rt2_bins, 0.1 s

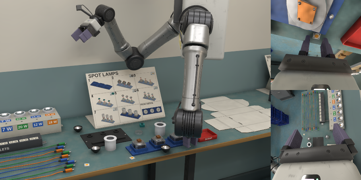R 555 7 493, 63 50 -60, 56 -82 -10, 94. L 21 98 23, 0 0 -100, -81 -59 0, 34. Base. Camera 168 1526 746, 8 -95 -31, -100 -8 1

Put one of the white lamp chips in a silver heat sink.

0 128 128 128 128 128 128 0 128 128 127 128 128 128 162 128 128 128
